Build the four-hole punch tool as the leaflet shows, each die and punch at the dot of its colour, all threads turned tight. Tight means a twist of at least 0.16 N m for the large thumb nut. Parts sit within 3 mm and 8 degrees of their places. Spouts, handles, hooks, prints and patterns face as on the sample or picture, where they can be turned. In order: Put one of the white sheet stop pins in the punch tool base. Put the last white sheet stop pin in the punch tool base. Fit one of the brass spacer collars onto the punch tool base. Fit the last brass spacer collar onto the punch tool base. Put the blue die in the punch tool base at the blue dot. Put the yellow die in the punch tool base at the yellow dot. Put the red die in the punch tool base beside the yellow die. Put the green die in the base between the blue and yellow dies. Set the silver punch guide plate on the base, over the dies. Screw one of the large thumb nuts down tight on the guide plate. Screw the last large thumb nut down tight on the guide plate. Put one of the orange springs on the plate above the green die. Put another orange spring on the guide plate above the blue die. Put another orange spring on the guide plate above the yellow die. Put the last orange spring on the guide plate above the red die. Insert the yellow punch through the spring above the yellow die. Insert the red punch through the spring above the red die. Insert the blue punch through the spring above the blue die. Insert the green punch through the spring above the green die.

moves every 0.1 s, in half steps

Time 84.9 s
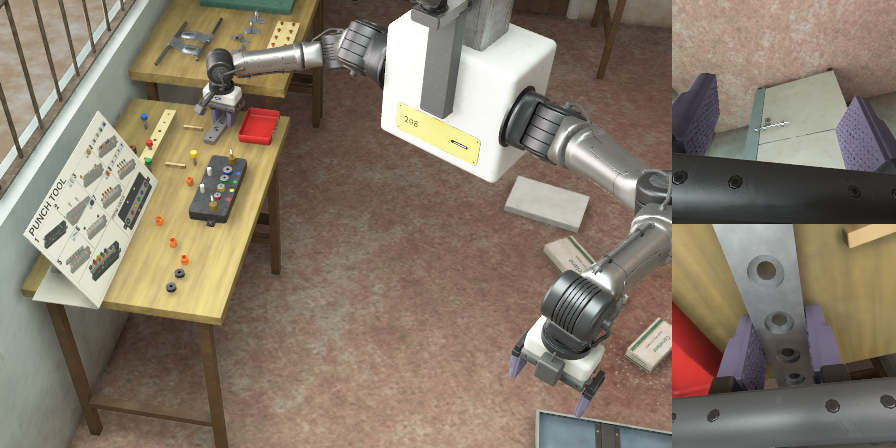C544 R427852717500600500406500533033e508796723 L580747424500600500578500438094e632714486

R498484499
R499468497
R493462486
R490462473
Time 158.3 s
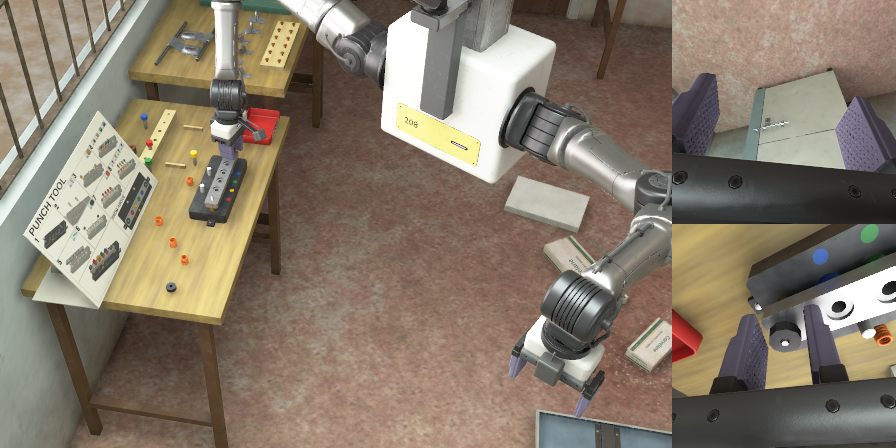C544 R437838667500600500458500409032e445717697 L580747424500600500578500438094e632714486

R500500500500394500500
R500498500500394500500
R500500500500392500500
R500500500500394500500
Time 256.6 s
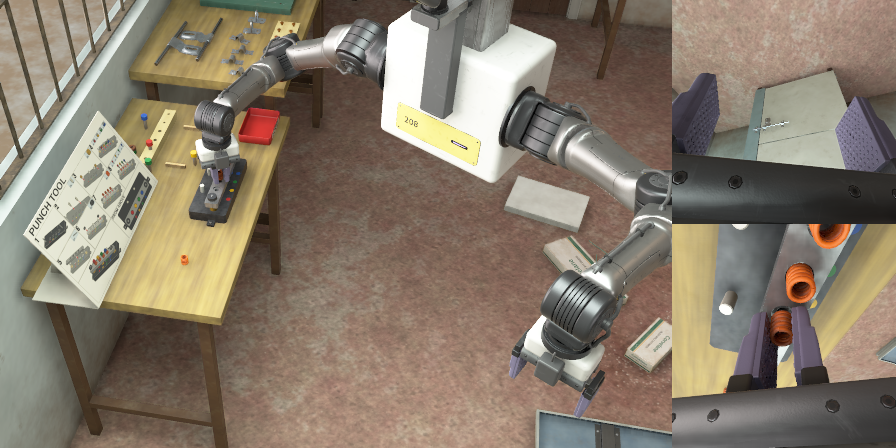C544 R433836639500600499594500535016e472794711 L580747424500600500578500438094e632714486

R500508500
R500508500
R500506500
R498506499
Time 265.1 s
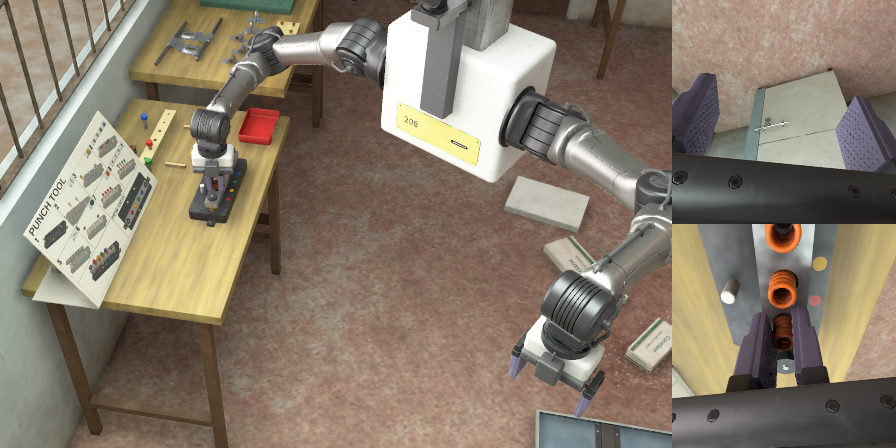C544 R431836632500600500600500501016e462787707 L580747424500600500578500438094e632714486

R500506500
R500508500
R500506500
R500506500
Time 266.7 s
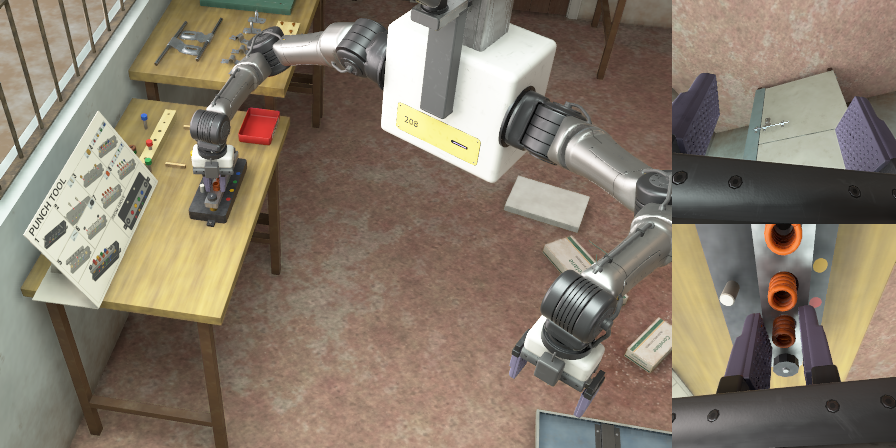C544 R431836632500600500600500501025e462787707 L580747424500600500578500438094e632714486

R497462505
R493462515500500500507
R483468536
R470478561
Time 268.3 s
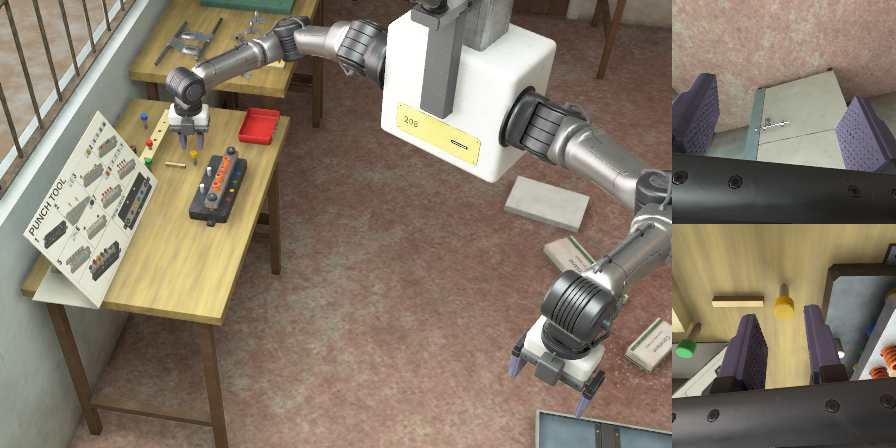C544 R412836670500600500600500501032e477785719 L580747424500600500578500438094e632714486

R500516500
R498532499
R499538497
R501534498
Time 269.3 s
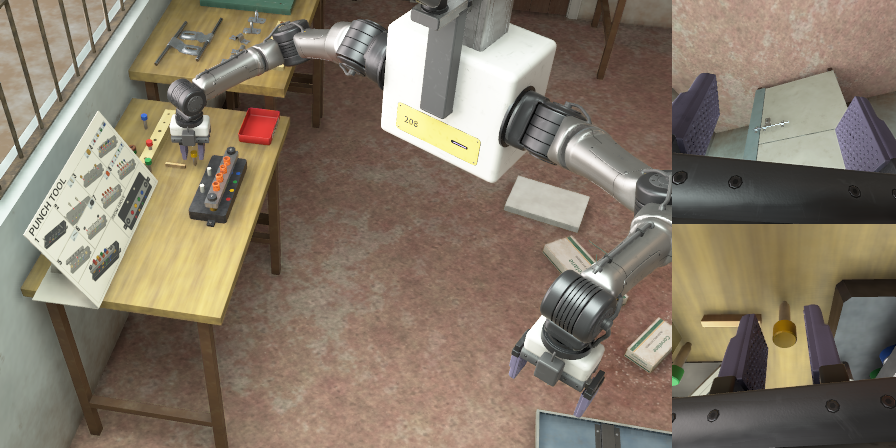C544 R412844670500600500600500501032e477788718 L580747424500600500578500438094e632714486

hold
hold
hold
hold
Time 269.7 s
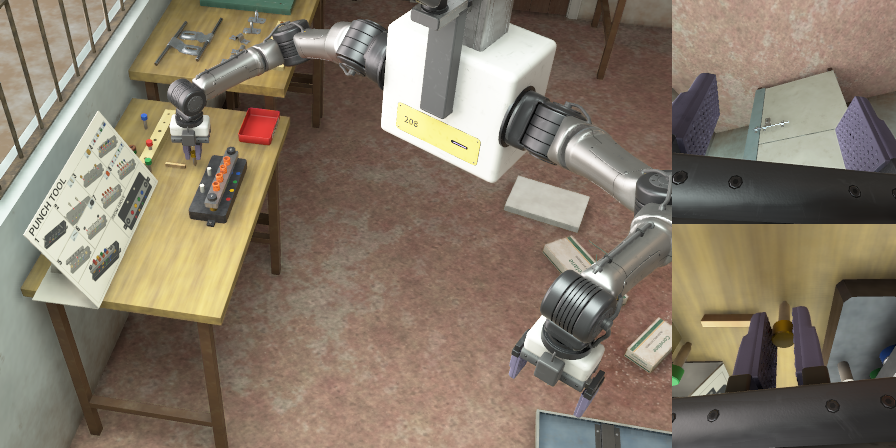C544 R412844670500600500600500501016e477788718 L580747424500600500578500438094e632714486

hold
R500496500
R500482500
R503468495
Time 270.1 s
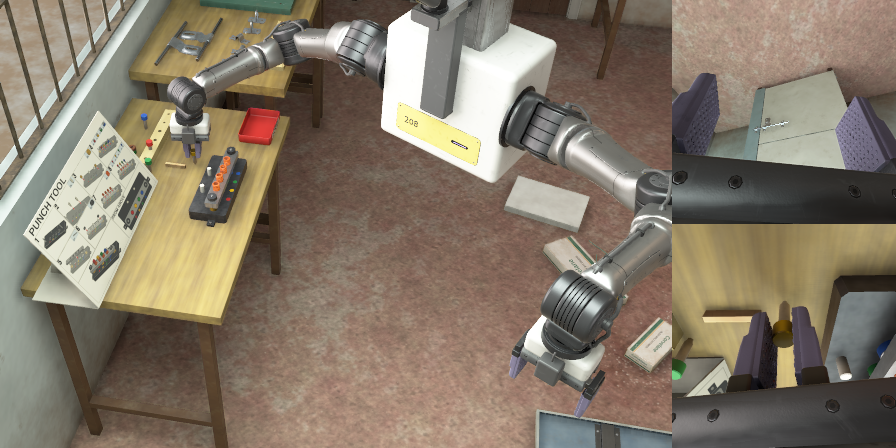C544 R412841670500600500600500501016e477787718 L580747424500600500578500438094e632714486

R514452480
R527444462
R540440442
R548442430
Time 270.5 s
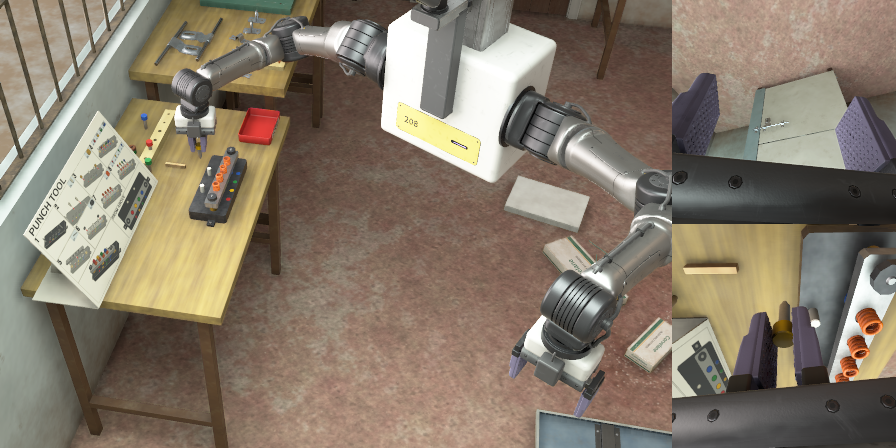C544 R418829660499600500600501501016e476785719 L580747424500600500578500438094e632714486

R553446423
R554454421
R550468426
R542482438
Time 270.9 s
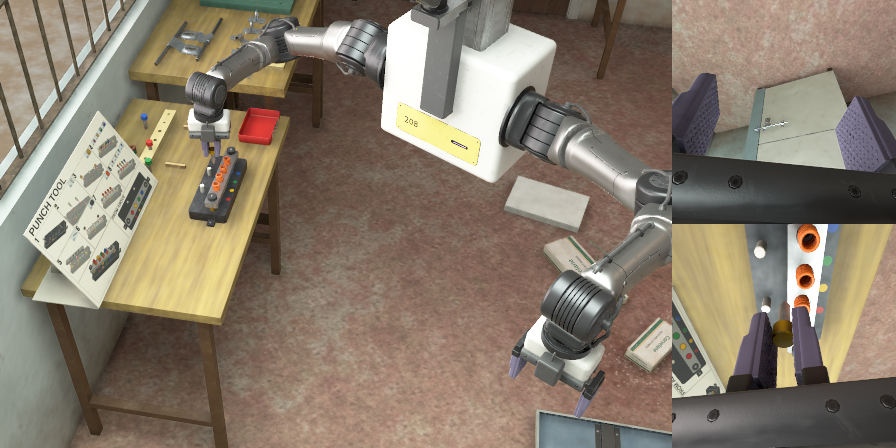C544 R428821646499600501600501501016e470784716 L580747424500600500578500438094e632714486

R527502460
R514516480
R505514494
R501504498
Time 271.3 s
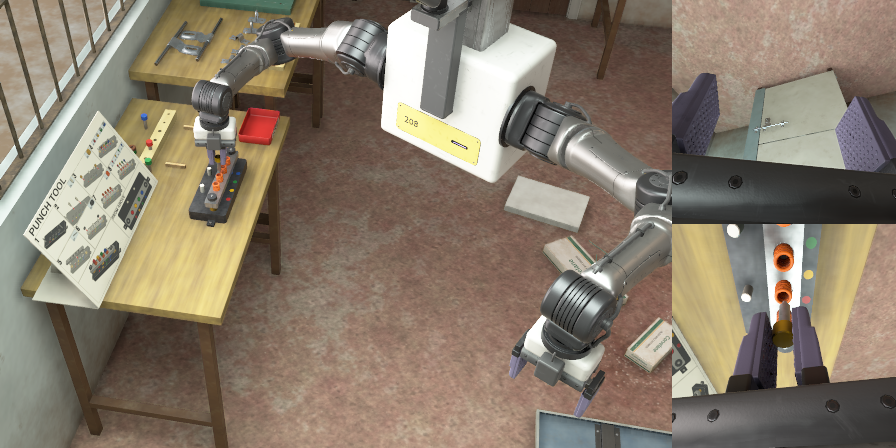C544 R432823640500600500600500501016e467784714 L580747424500600500578500438094e632714486

hold
hold
R500506500
R501514498
R501514498
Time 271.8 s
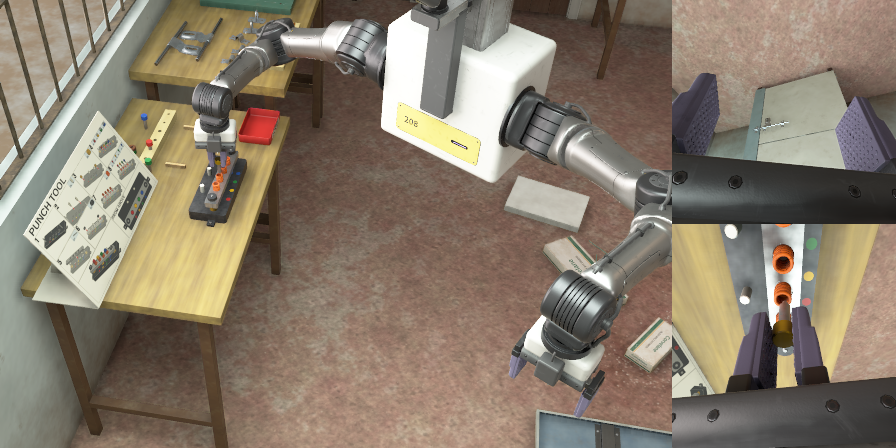C544 R432825640500600500600500501016e467784714 L580747424500600500578500438094e632714486

R498508499
R498506499
R500508500
R500514500
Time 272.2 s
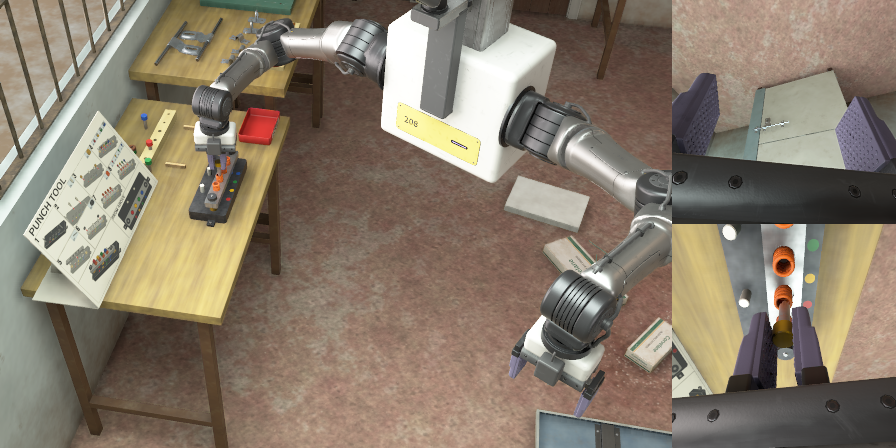C544 R432826640500600500600500501016e467785713 L580747424500600500578500438094e632714486

R500522500
R500526500
R500526500
R500524500
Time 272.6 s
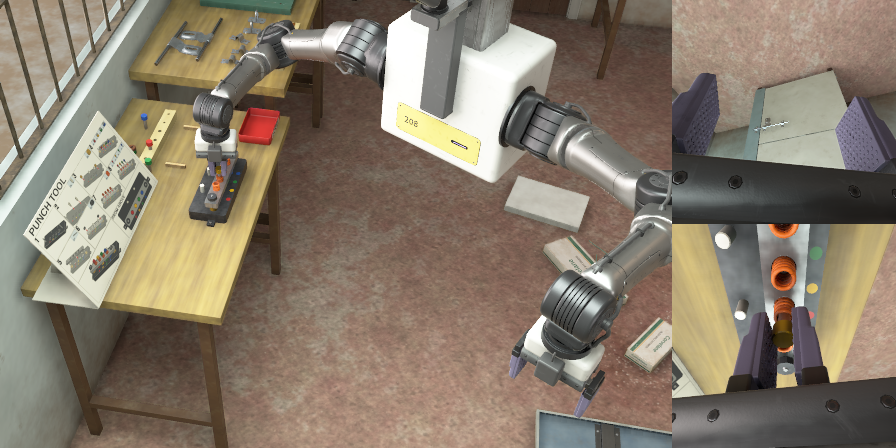C544 R432832640500600500600500501016e468786713 L580747424500600500578500438094e632714486

R500524500
R500514500
R500504500
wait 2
R502502501
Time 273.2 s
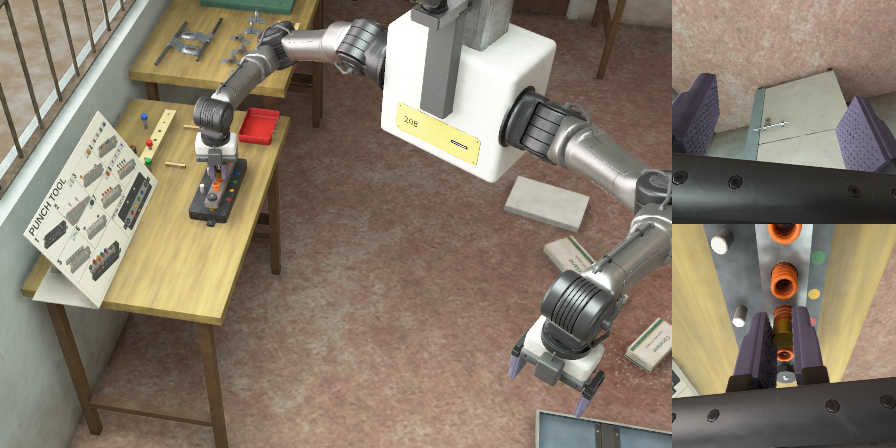C544 R432834640500600500600500501016e468787713 L580747424500600500578500438094e632714486

R502500501500500500510
R500500500500500500509
R500500500
hold
hold
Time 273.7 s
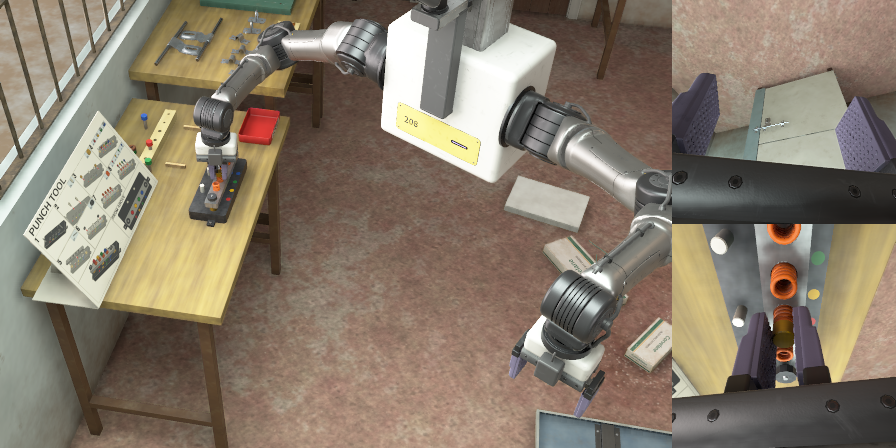C544 R432834640500600500600500501022e468787713 L580747424500600500578500438094e632714486

hold
R500498500
R500484500
R499468502
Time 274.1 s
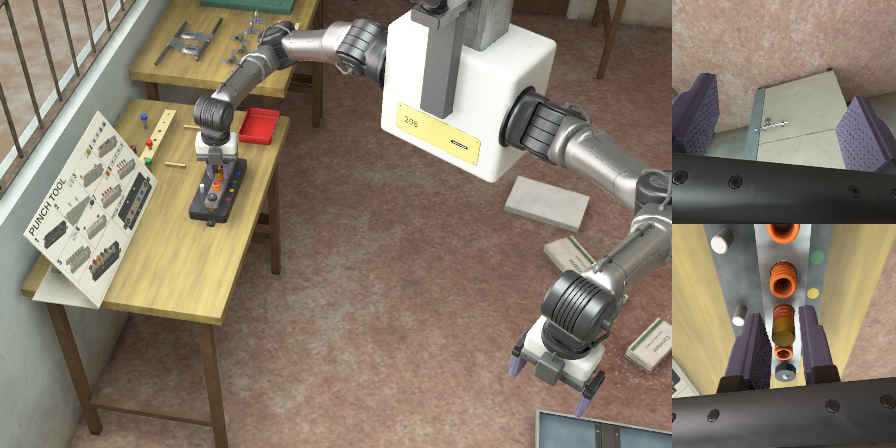C544 R432833640500600500600500501025e468786713 L580747424500600500578500438094e632714486

R494462504
R486466511500500500507
R466476526
R445484543
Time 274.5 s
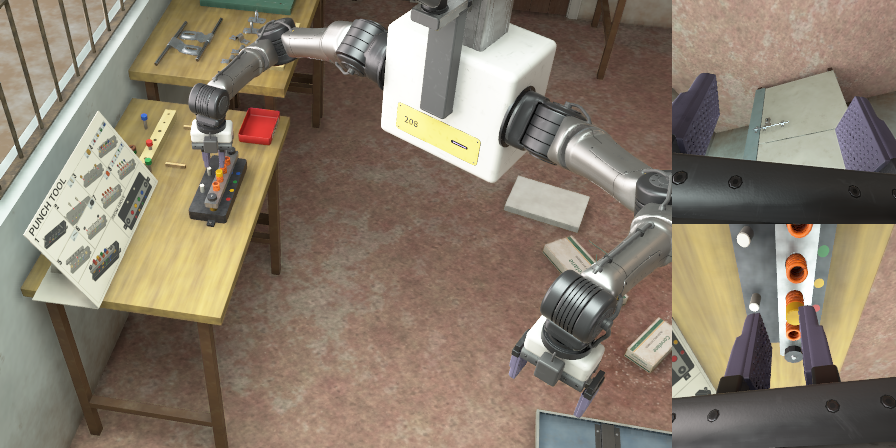C544 R430826642500600500600500501025e468784714 L580747424500600500578500438094e632714486

R431492554
R422496559
R420502562500500500500
R418506563
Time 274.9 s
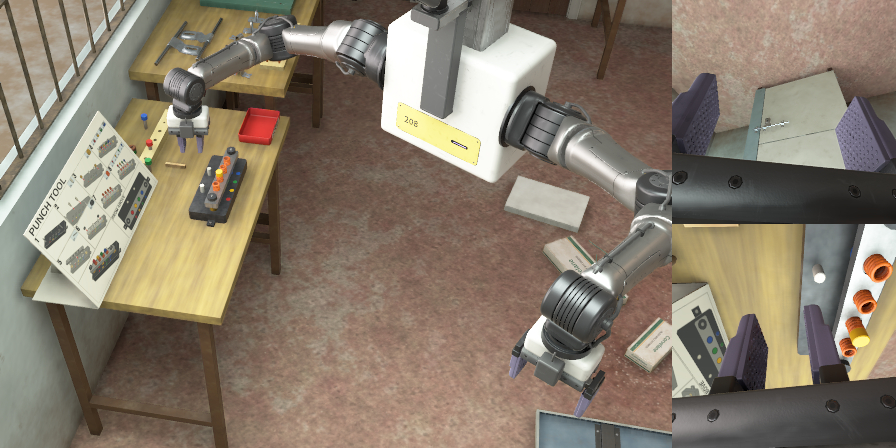C544 R412825655500600500600500501032e468782715 L580747424500600500578500438094e632714486

R420510562
R419510562
R419514562
R419518560
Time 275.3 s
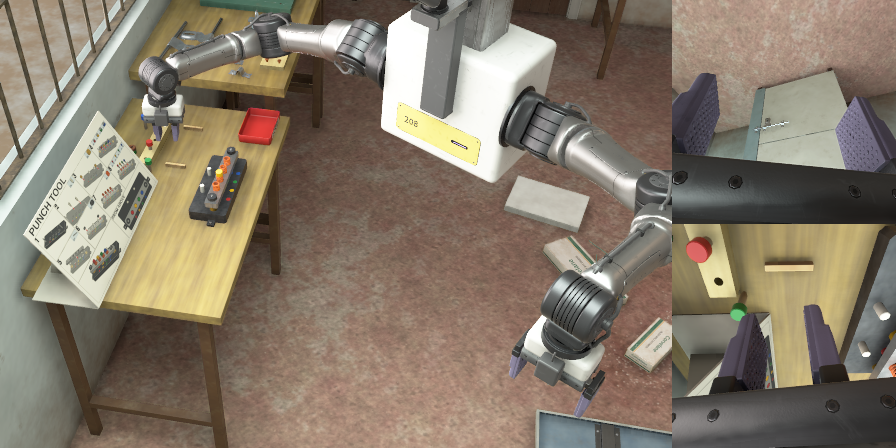C544 R397827667500600500600500501032e463779713 L580747424500600500578500438094e632714486

R428522555
R439526547
R459528532
R480526515
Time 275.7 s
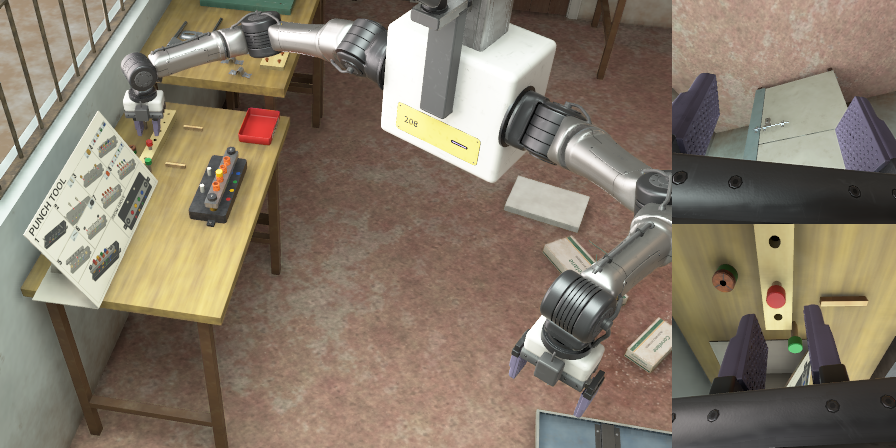C544 R383832678500600500600500501032e457776709 L580747424500600500578500438094e632714486

R493518506
hold
hold
hold
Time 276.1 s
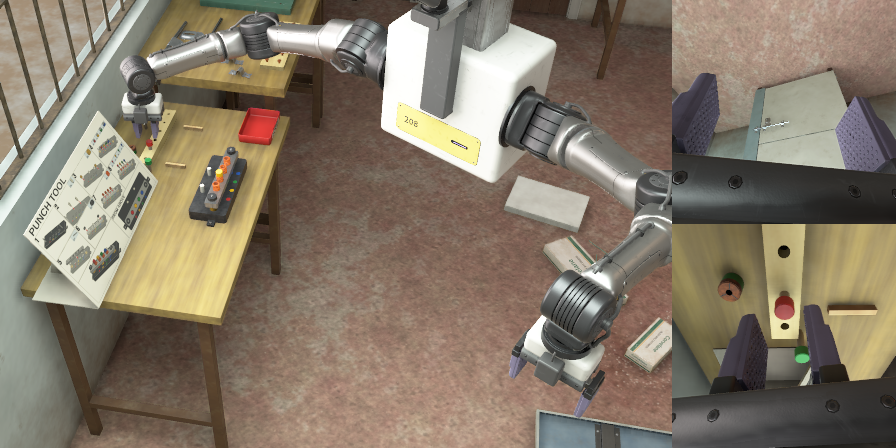C544 R381834680500600500600500501032e457777709 L580747424500600500578500438094e632714486

R501518498e496498498
R501534498
R499538497
R499534497
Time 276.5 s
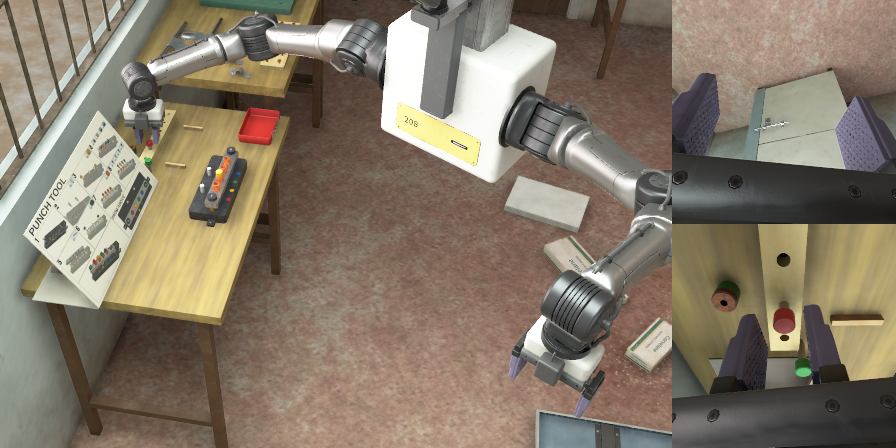C544 R381840679500600500600500501032e456778708 L580747424500600500578500438094e632714486

R500522500
hold
hold
R500500500500500500468
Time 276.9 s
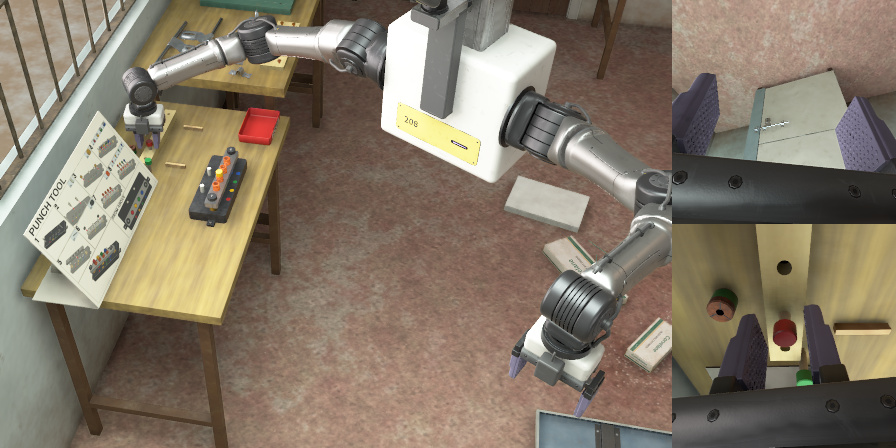C544 R381843679500600500600500501032e456779707 L580747424500600500578500438094e632714486

hold
hold
hold
hold
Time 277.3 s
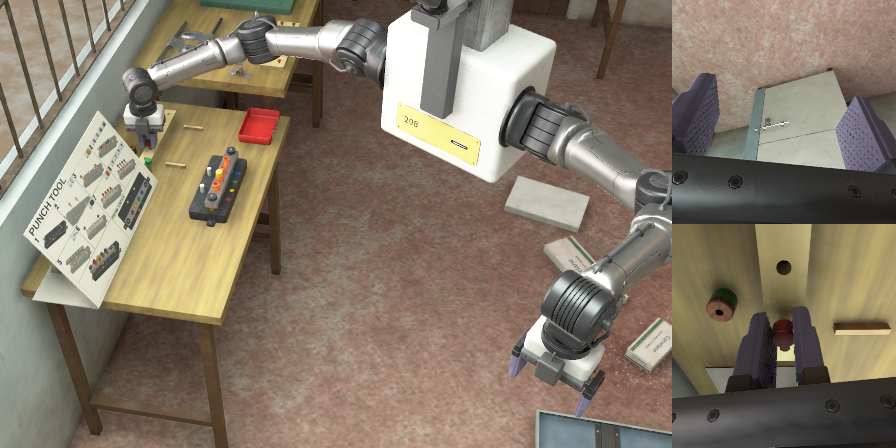C544 R381843679500600500600500501017e456779707 L580747424500600500578500438094e632714486

hold
R500496500
R500482500
R500466500
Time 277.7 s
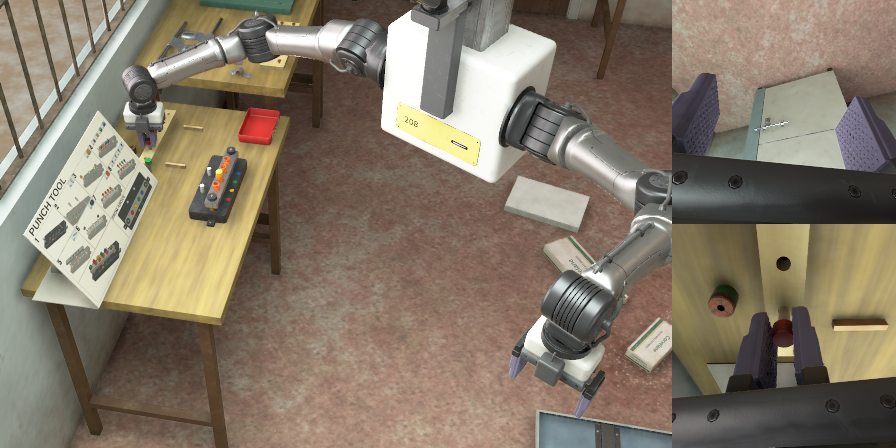C544 R381841679500600500600500501016e456778707 L580747424500600500578500438094e632714486

R503458499
R509456491
R526456472
R548460454
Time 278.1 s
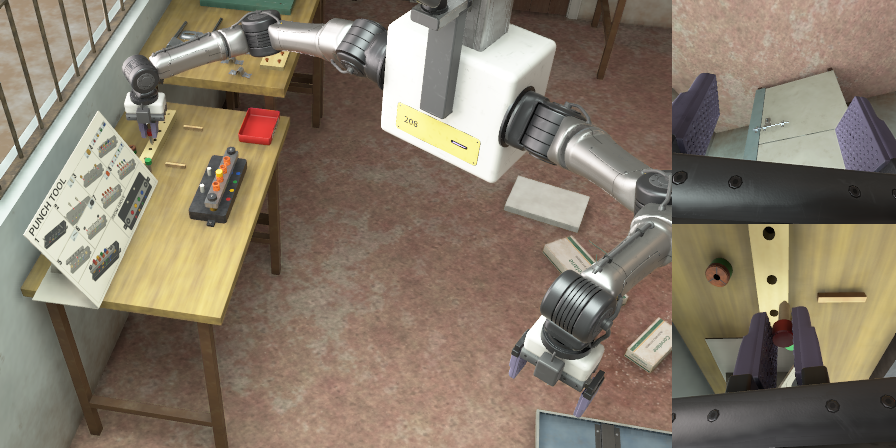C544 R385831675499600500600501501016e458776710 L580747424500600500578500438094e632714486

R565466440
R576468431
R578472426
R579474424
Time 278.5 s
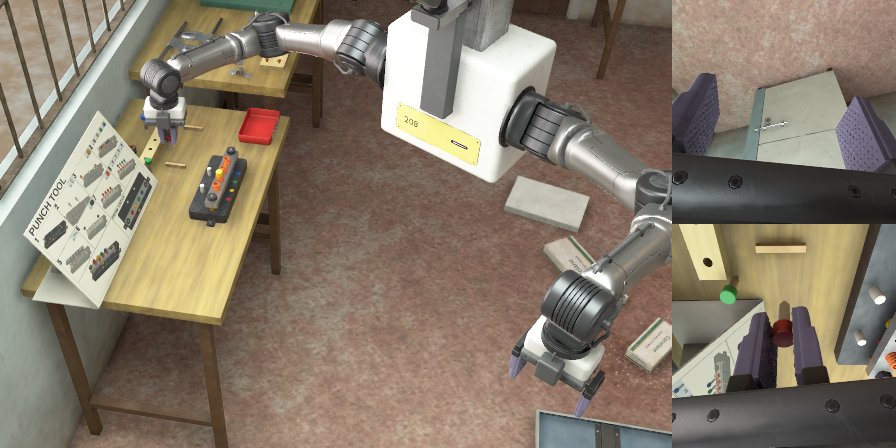C544 R401824660499600500600501501016e463779713 L580747424500600500578500438094e632714486

R580478422e502500501
R580482422
R580486422
R580488422
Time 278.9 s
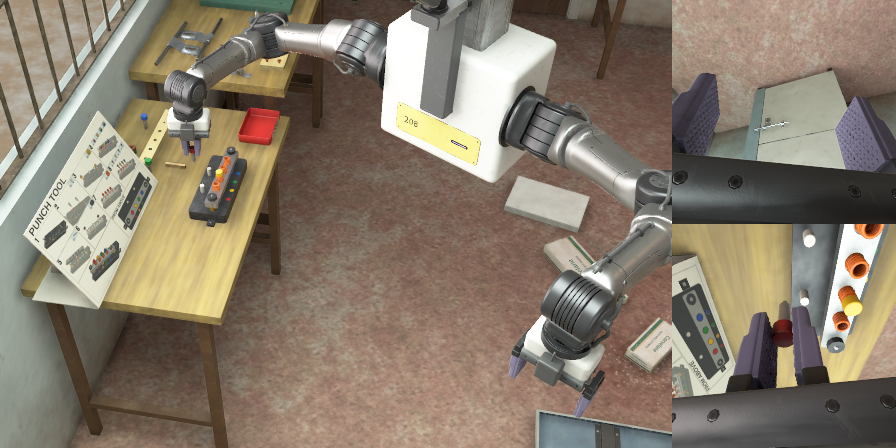C544 R418820644499600500600501501016e463779713 L580747424500600500578500438094e632714486

R575494429
R564502437
R544514457
R523520478
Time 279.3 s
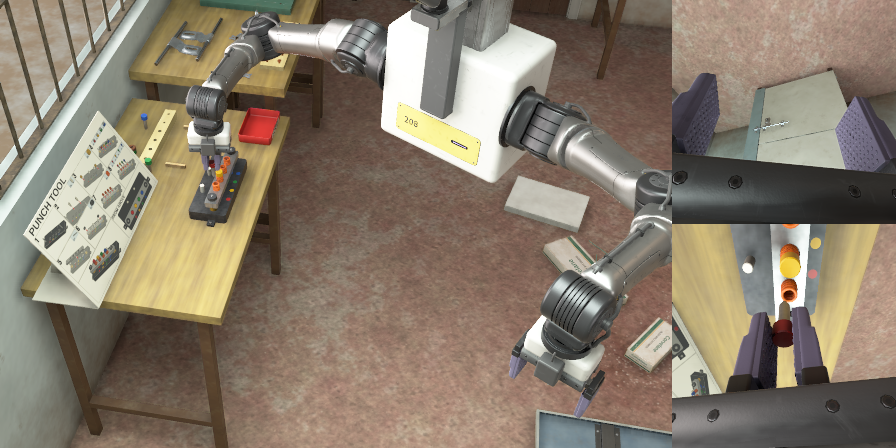C544 R430822633500600500600500501016e458778710 L580747424500600500578500438094e632714486

R509514491
hold
hold
hold
R500508500
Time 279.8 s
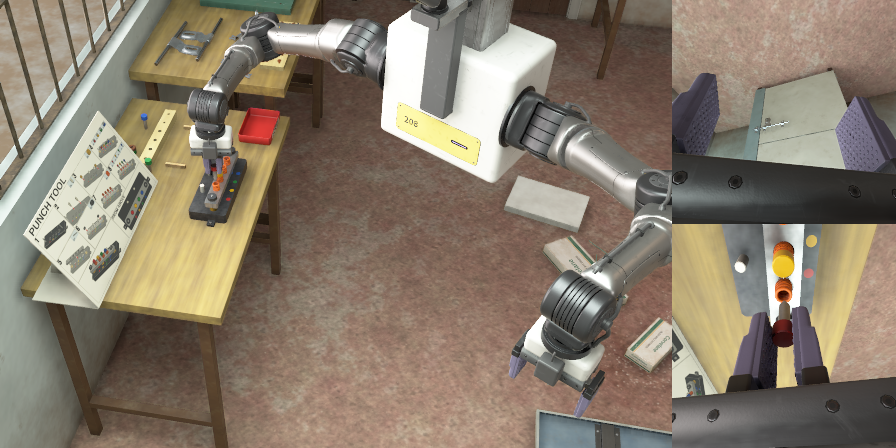C544 R431823632500600500600500501016e458778709 L580747424500600500578500438094e632714486

R500514500
R500512500
R498508499
R498506499
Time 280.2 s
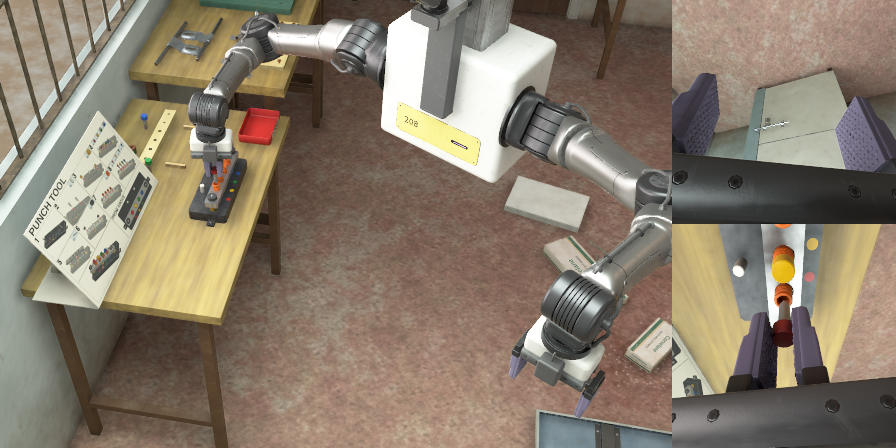C544 R431825632500600500600500501016e458779709 L580747424500600500578500438094e632714486

R500508500
R502514501
R502522501
R500526500
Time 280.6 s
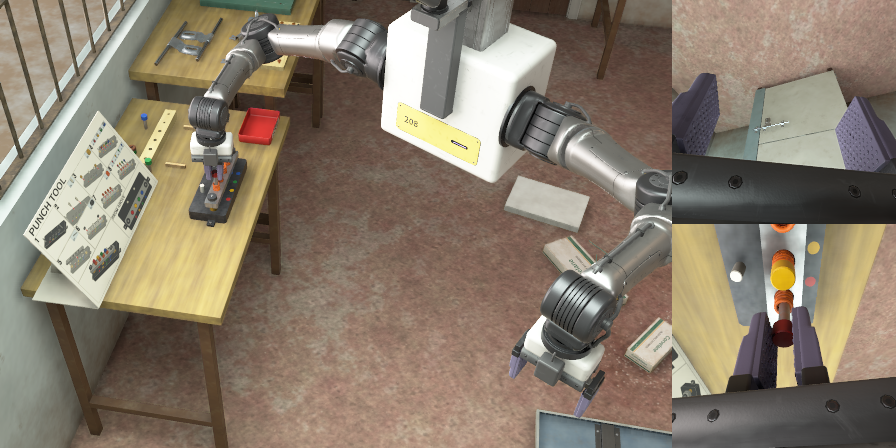C544 R431828632500600500600500501016e458779709 L580747424500600500578500438094e632714486

R498526499
R500526500
R500524500
R500514500
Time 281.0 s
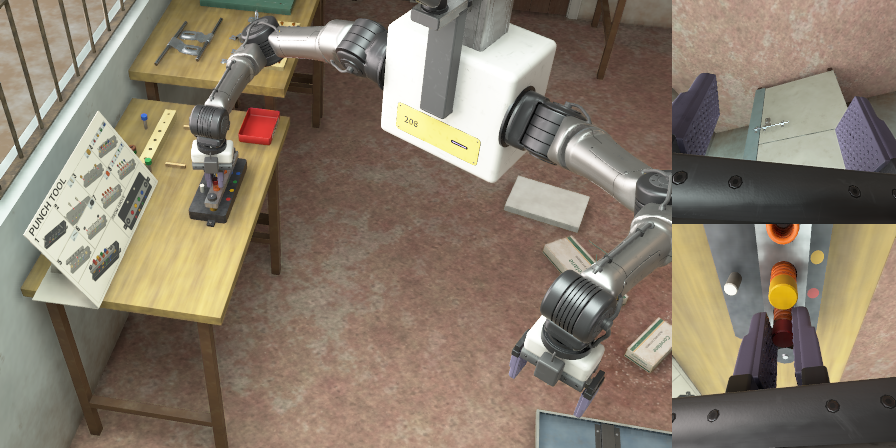C544 R431834632500600500600500501016e459781708 L580747424500600500578500438094e632714486

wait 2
R500502500
R500502500500500500510
R500500500500500500509
hold
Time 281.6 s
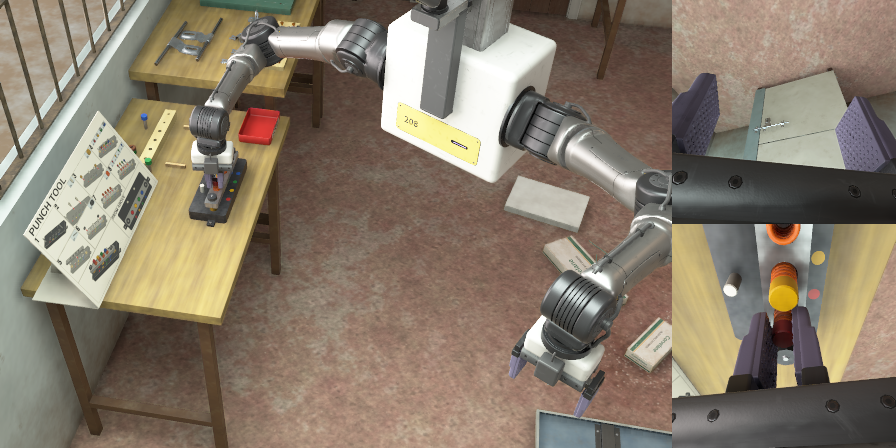C544 R431834632500600500600500501016e459781708 L580747424500600500578500438094e632714486

hold
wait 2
R500498500
R500482500
R499466502
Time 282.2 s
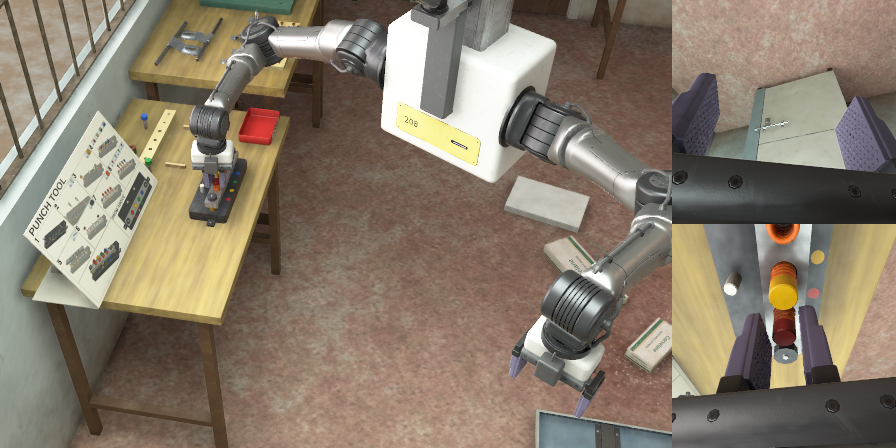C544 R431833632500600500600500501025e459780708 L580747424500600500578500438094e632714486

R493462510
R484468521501500498507
R468478545
R450488565
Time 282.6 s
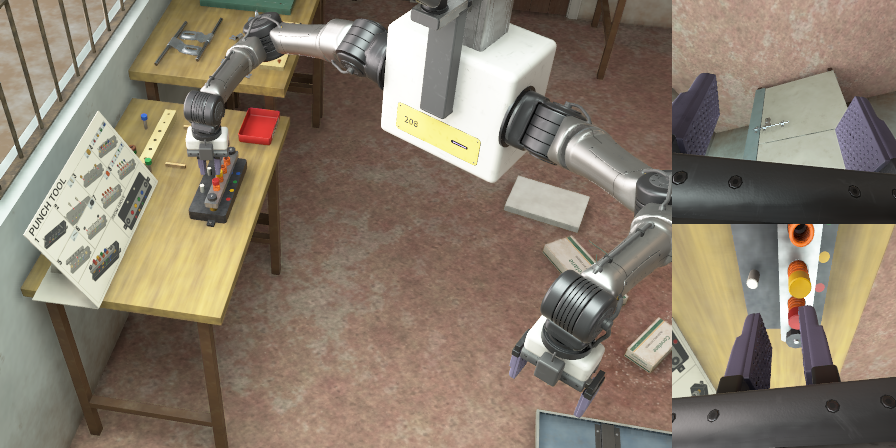C544 R427826637501600500600499501025e461779711 L580746424500600500578500438094e632714486

R441494581
R436498587
R433500588
R433502588
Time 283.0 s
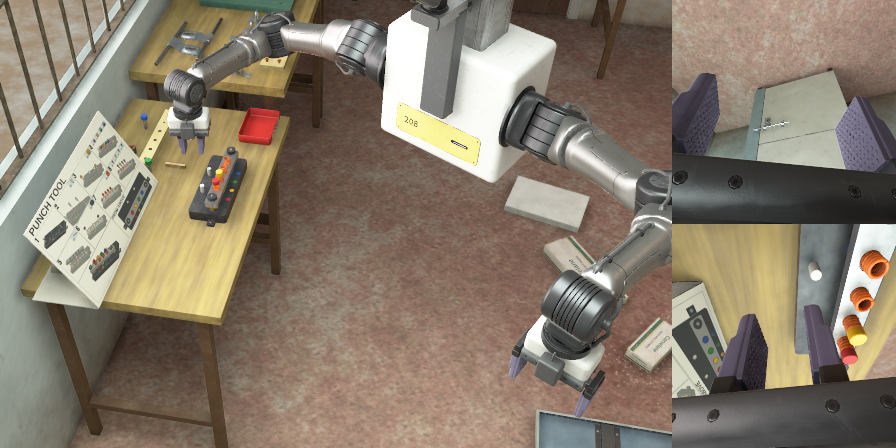C544 R415825653501600500600499501032e467780716 L580747424500600500578500438094e632714486

R433506588
R433508588
R433508588
R433508588
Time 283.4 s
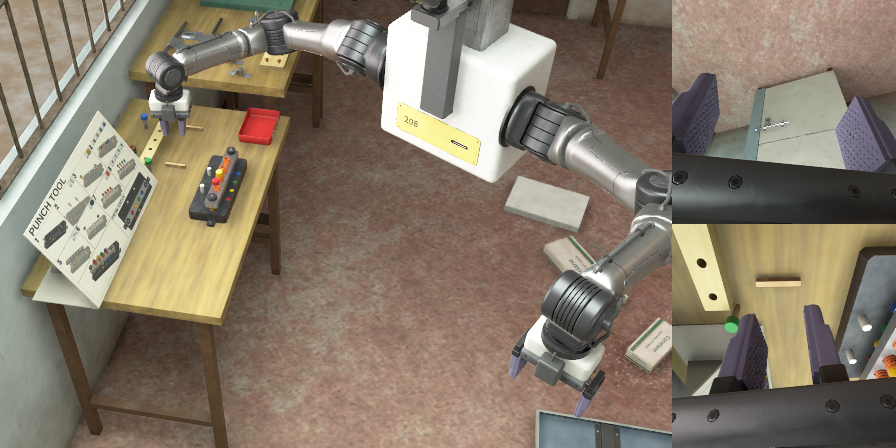C544 R399826674501600500600499501032e468779717 L580747424500600500578500438094e632714486

R431510587
R431512587e476478491
R434516586e469478486
R434518586e462478478
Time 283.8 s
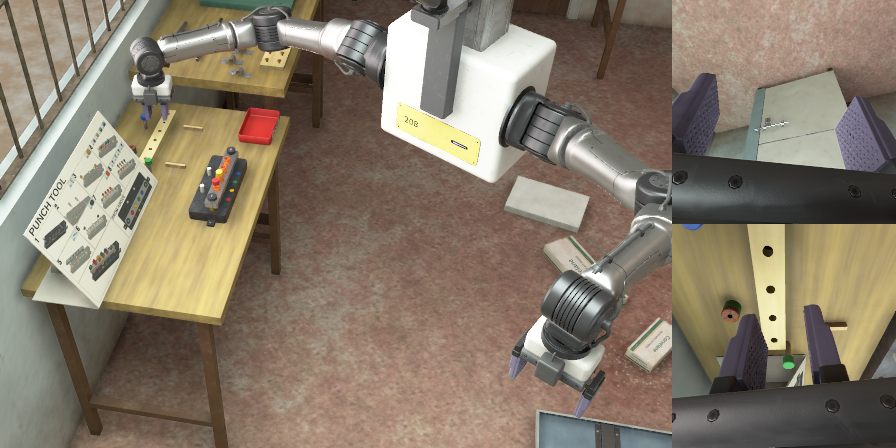C544 R385829693501600500600499501032e463775715 L580747424500600500578500438094e632714486

R437520579e456476471
R444522569
R462524549
R478524528
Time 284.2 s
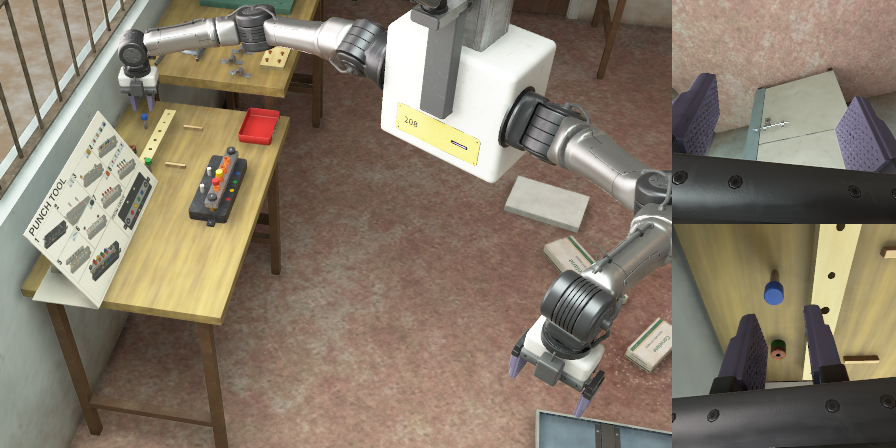C544 R374833708501600500600499501032e454772708 L580747424500600500578500438094e632714486

R490518511
hold
hold
hold
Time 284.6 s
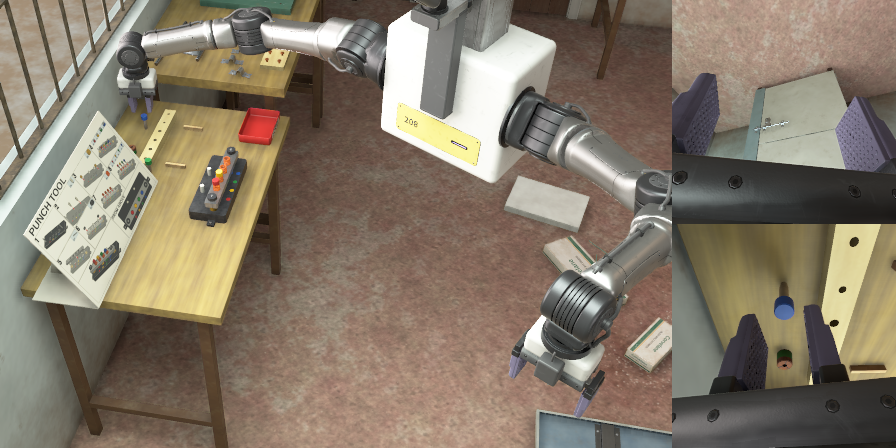C544 R373836709501600500600499501032e452772706 L580747424500600500578500438094e632714486

R501516498501500503500
R501532498
R501540498
R498536499
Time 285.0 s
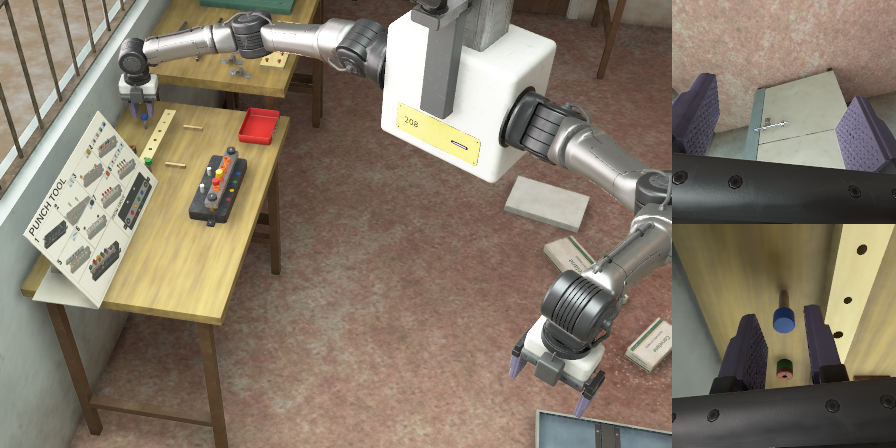C544 R373841709500600500600500501032e452775705 L580747424500600500578500438094e632714486

R500522500
hold
hold
R498500499500500500468
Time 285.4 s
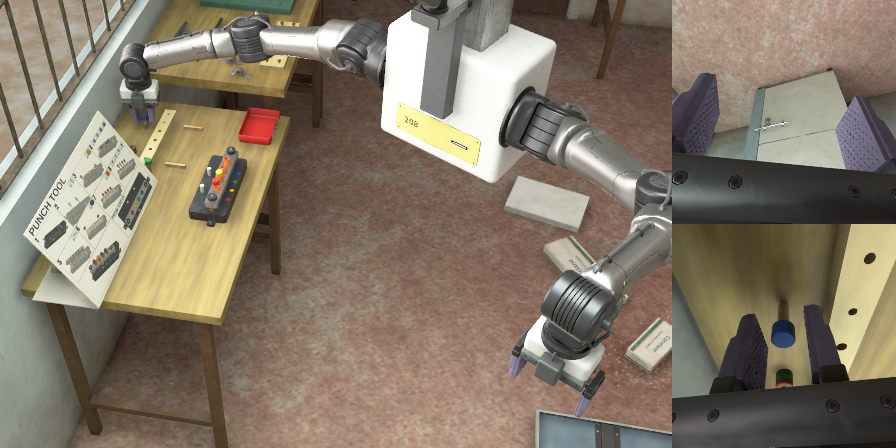C544 R373844709500600501600500501032e452776704 L580747424500600500578500438094e632714486

R498500499
hold
hold
hold
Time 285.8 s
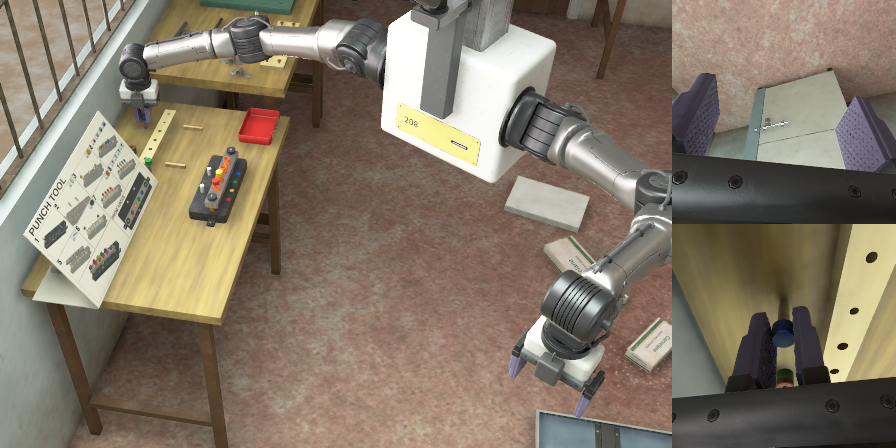C544 R373844709500600500600500501016e452776704 L580747424500600500578500438094e632714486

hold
R500496500
R500484500
R503470497
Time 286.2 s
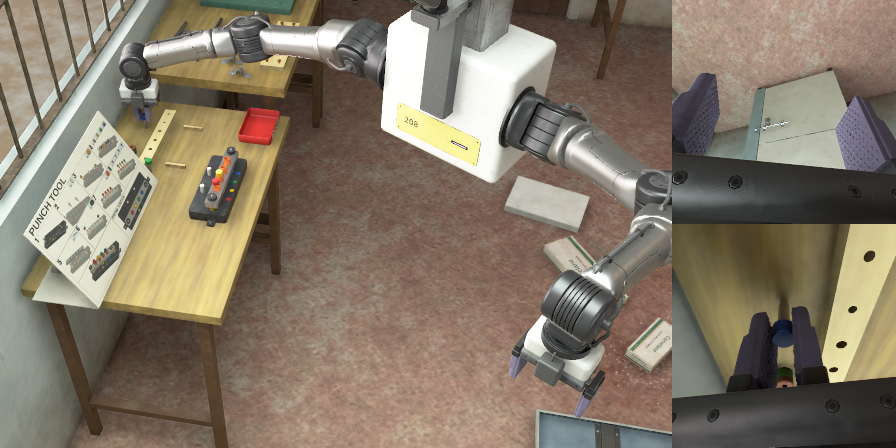C544 R373843709500600500600500501016e452776704 L580747424500600500578500438094e632714486

R517460486
R536458470
R556460455
R568460443
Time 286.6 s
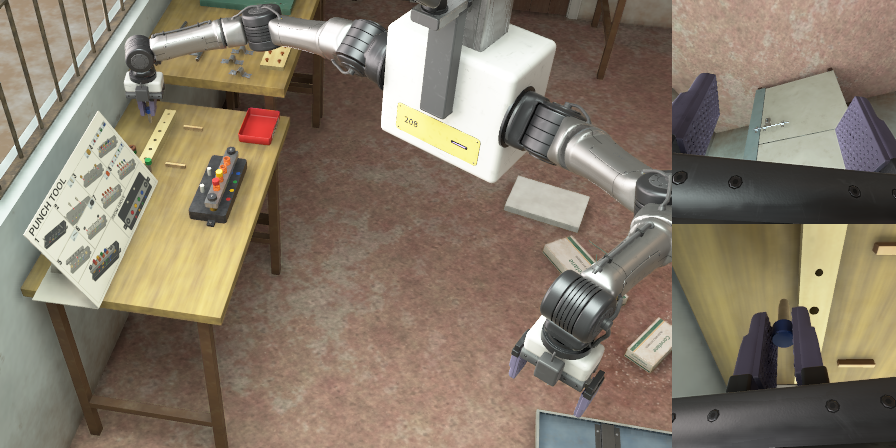C544 R380834703499600501600501501016e460773713 L580747424500600500578500438094e632714486

R574464440
R576468436
R579472435
R579476435e547536513
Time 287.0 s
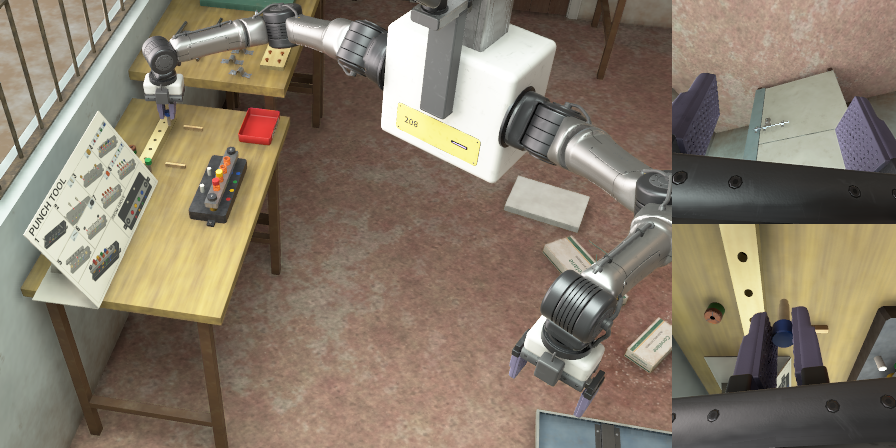C544 R394827691499600501600501501016e472777721 L580747424500600500578500438094e632714486

R579480435e541540506
R578482432
R578484432
R579484433
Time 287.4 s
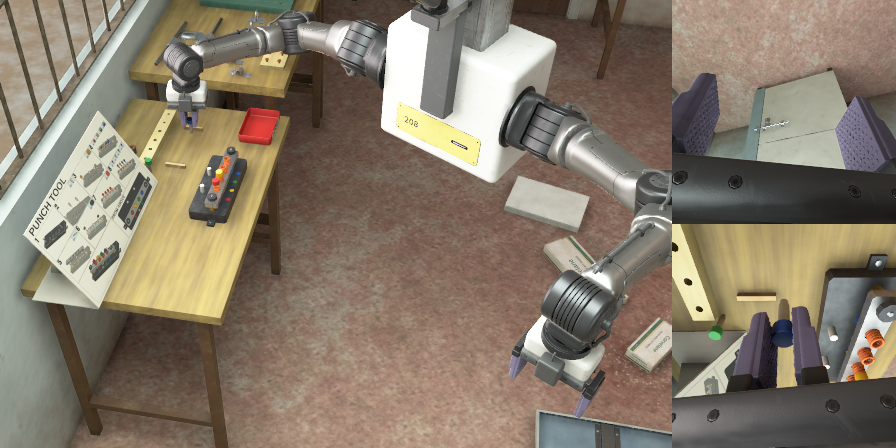C544 R411822677499600501600501501016e479783722 L580747424500600500578500438094e632714486

R579488433
R579492433
R571498438e503496503
R560504446e498492504
